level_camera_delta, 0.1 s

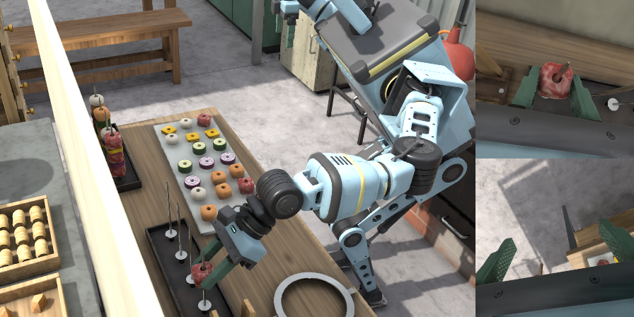R 159 612 1491, 0 100 0, 20 0 -98, 110. L -48 724 624, -65 71 -28, -41 0 91, 38. Base. Camera 848, 1 59 81, 100 -2 0

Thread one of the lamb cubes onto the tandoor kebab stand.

L500546500500500500498 B500500500
